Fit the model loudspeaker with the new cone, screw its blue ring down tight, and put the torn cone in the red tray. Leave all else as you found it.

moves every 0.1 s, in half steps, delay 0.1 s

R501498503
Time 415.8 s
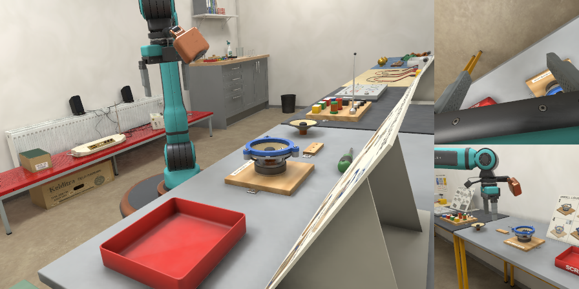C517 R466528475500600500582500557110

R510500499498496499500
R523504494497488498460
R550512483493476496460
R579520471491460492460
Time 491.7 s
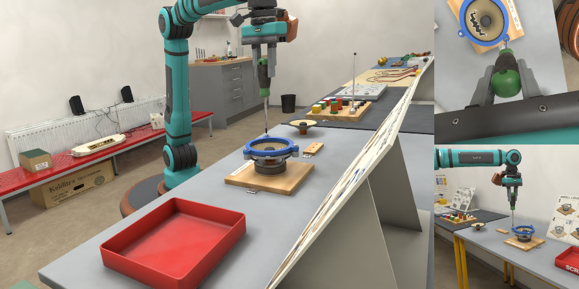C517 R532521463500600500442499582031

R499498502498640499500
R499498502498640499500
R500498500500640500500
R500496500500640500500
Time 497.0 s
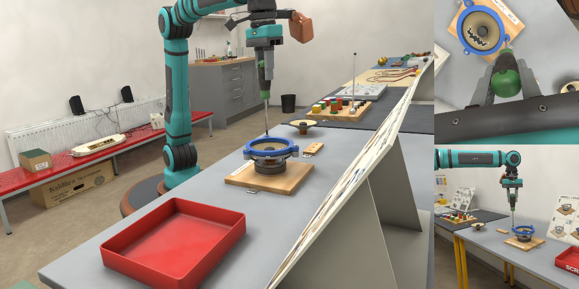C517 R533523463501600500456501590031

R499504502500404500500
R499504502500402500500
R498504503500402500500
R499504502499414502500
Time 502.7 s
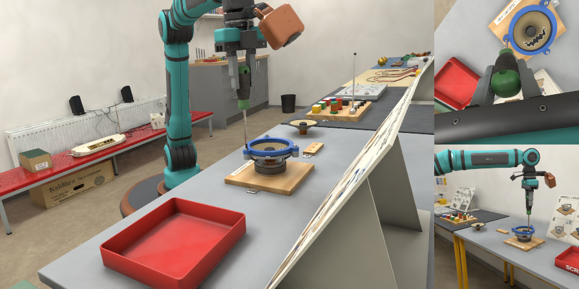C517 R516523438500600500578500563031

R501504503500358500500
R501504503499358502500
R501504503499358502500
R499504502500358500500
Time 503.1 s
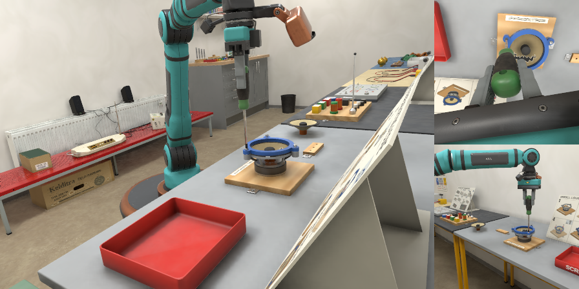C517 R516523438500600500508500600031

R499504502500358500500
R499504502500358500500
R498504503499356502500
R499504502499358502500
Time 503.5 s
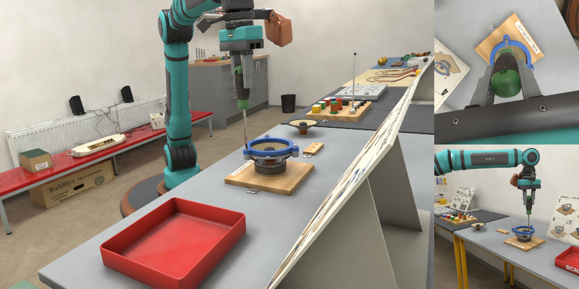C517 R516523438501600500441500581031

R499504502499362502500
R499504502499396502500
R499504502499438502500
hold
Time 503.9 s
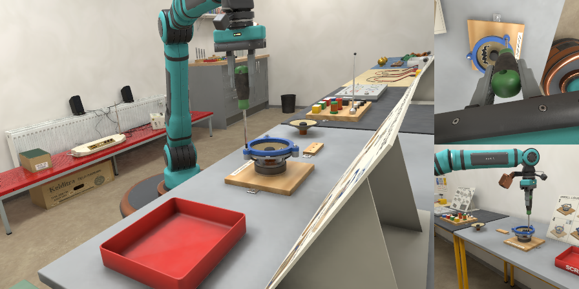C517 R516523439501600500402500520031

hold
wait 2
R499496502
R499488502500506500500
R499486502500546500500
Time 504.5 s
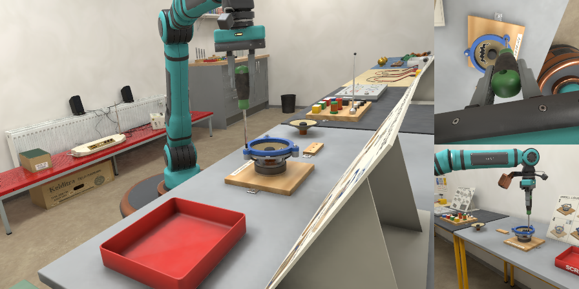C517 R516523439500600500401500517031

R499486502499590502500
R501490503499624502500
R502496501500636500500
R502496501498638499500
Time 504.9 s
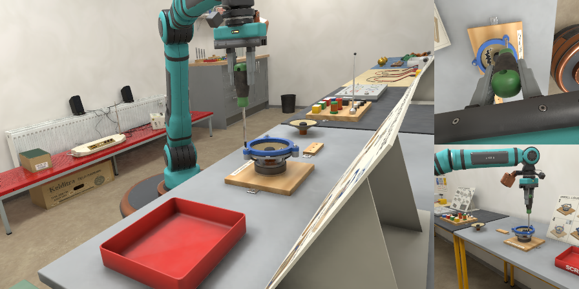C517 R516522438499600500416499554031

R502496501498640499500
R501496503498640499500
R501496503498640499500
R499498502498640499500
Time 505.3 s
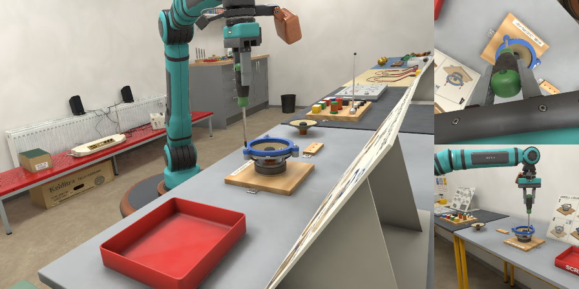C517 R516522438500600501492499600031

R499496502500640500500
R499496502500640500500
R499496502500640500500
R499496502499640502500
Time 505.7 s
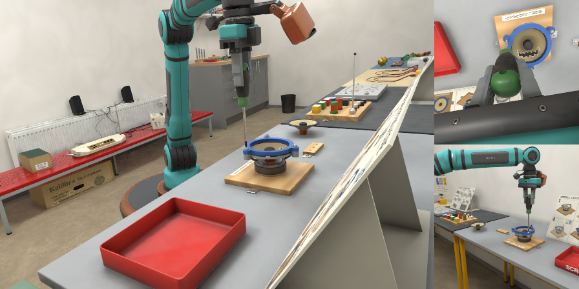C517 R516522438500600501559499581031

R499496502499640502500
R499498502499640502500
R499498502499640502500
R498498503499640502500
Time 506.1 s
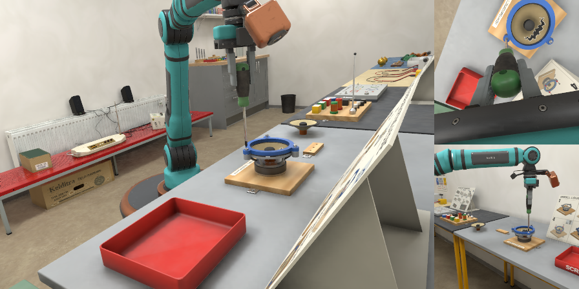C517 R516522438500600500600499503031

R498496503500640500500
R499496504500640500500
R499496504500640500500
R499498504502640501500
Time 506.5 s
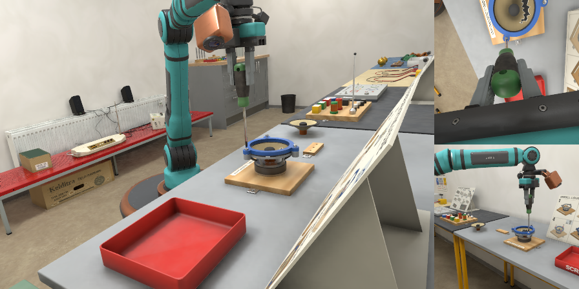C517 R516522438501600500570499429031

R499500504502640501500
R501508503502640501500
R501514503502614501500
R501512503500532500500
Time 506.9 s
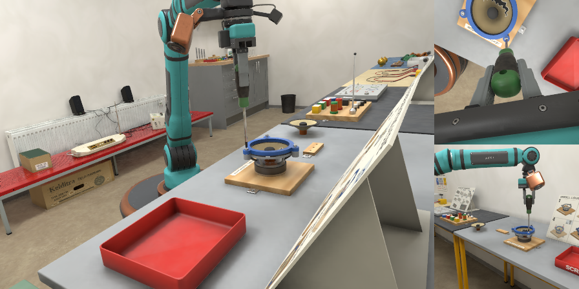C517 R515523438500600500497500400031

R499508502500446500500
R500504500500386500500
R500504500500364500500
R500504500499358502500
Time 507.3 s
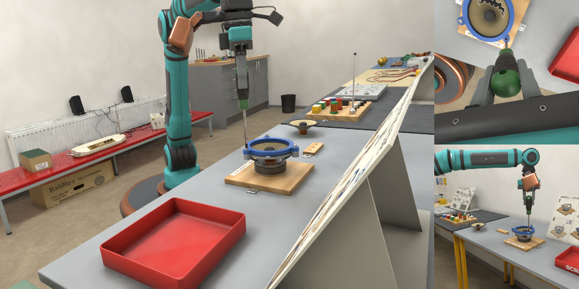C517 R515523438501600500512500401031

R502504501500356500500
R502504501500358500500
R502504501500358500500
R501504503500358500500
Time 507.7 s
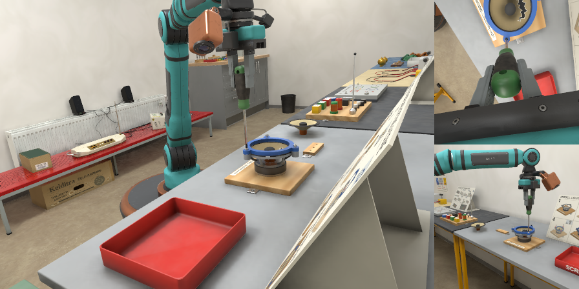C517 R516523438500600500586500449031

R501504503498356499500
R501504503500356500500
R501504503500358500500
R501504503500358500500
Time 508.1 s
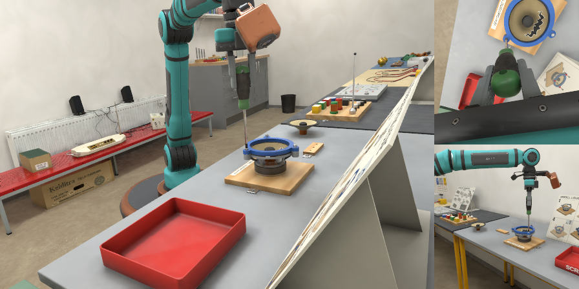C517 R516523438500600500596500527031

R499504502500358500500
R499504502500356500500
R499504502500358500500
R499504502500358500500
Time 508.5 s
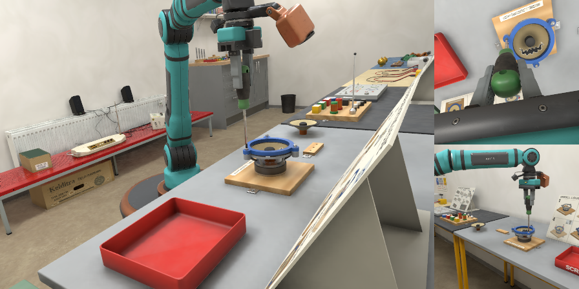C517 R516523438501600500546500589031

R501504503499358502500
R501504503499356502500
R499504502499356502500
R499504502500358500500
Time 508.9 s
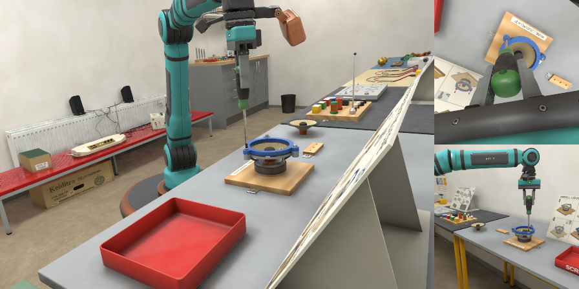C517 R516523438500600500477500597031

R499504502500358500500
R499504502499356502500
R499500502499376502500
R499492502499418502500
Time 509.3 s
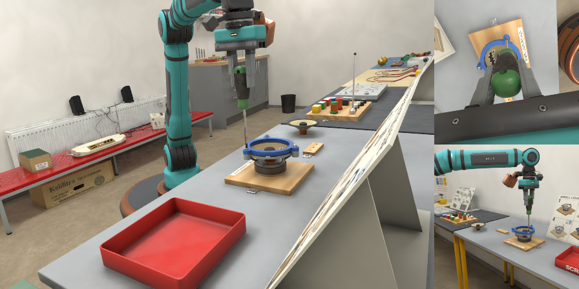C517 R516523439501600500413500550031

R499486502499482502500
R499484502499552502500
R501488503499602502500
R501494503500630500500
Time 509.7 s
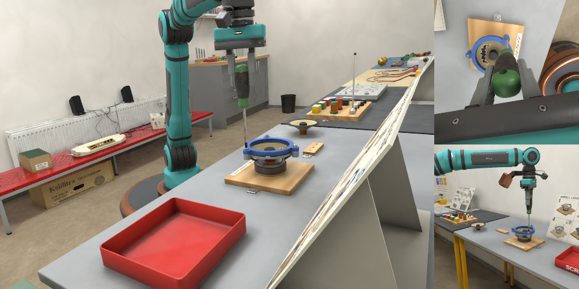C517 R516522438500600500404500528031

R502498501498638499500
R502496501498640499500
R501496503498640499500
R501496503498640499500
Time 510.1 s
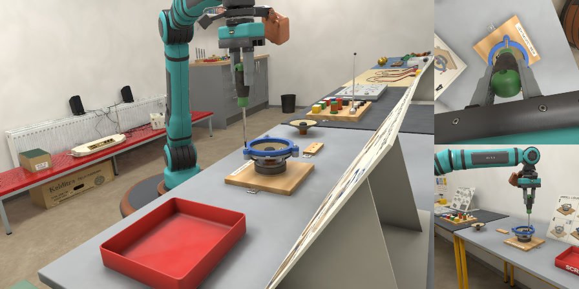C517 R516522438500600500460499592031

R499496502498640499500
R500496500498640499500
R500496500500640500500
R499498502500640500500
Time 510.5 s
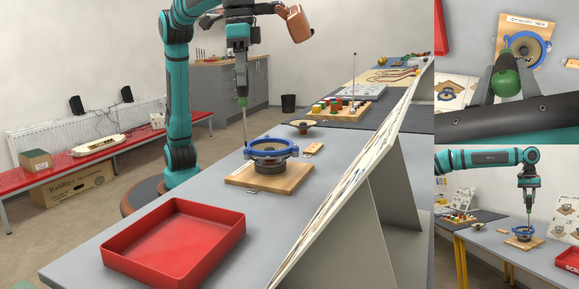C517 R516521438500600500530500596031

R499498502500640500500
R498496503499640502500
R498496503499640502500
R498496503499640502500
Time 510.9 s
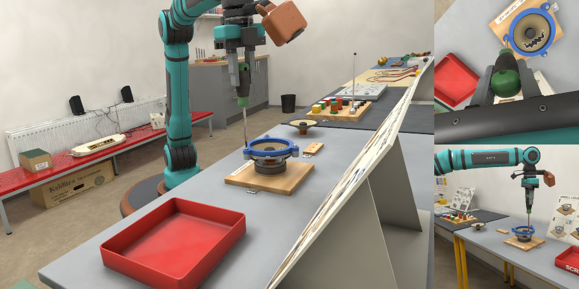C517 R516522438501600501594499535031

R499496502499640502500
R499496502499640502500
R499498502500640500500
R499498504500640500500
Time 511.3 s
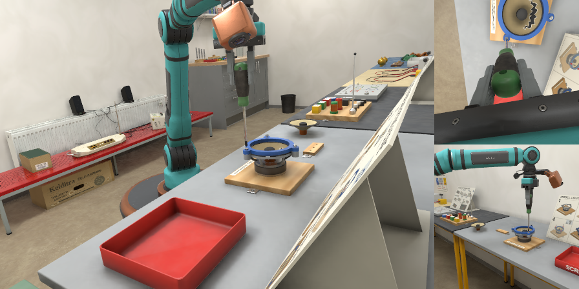C517 R516521438500600500590500455031

R499496504500640500500
R499496504502640501500
R499496504502640501500
R499498504502640501500
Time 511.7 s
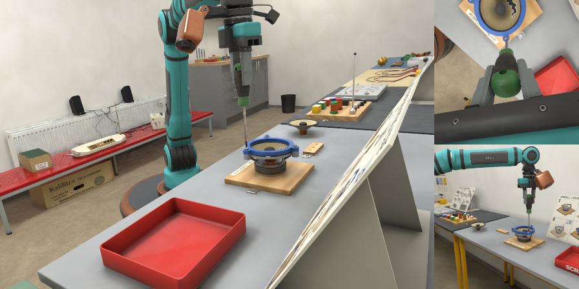C517 R515521438501600500529499404031

R499498504502612501500
R501498503500570500500
hold
R501496503
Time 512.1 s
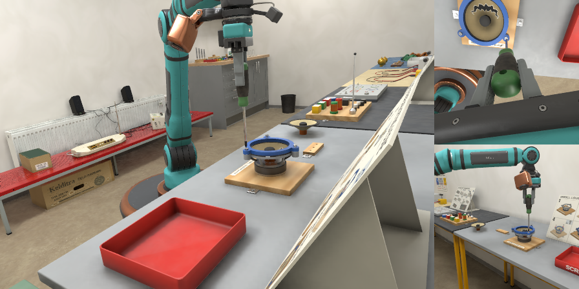C517 R515522438500600500470500405031

hold
hold
hold
R501498503
R501506503
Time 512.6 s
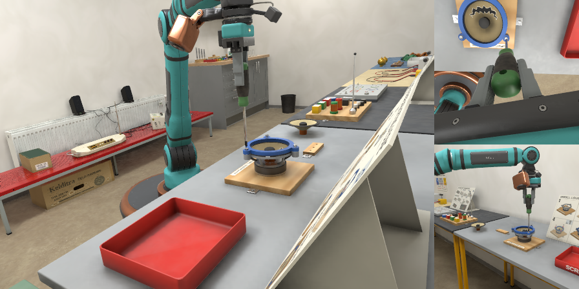C517 R515522438500600500469500405031

R501514503500492500500
R501514503500454500500
R499508502500410500500
R500504500500376500500
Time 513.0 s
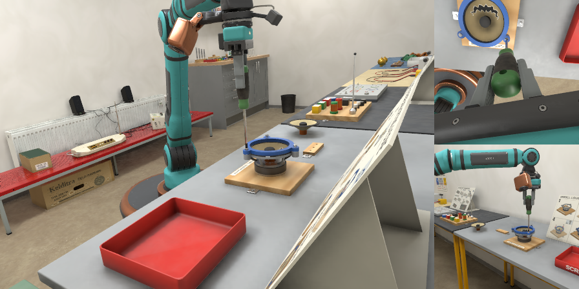C517 R515523438501600500489500401031

R500504500500362500500
R500504500499360502500
R502504501499360502500
R502504501499360502500
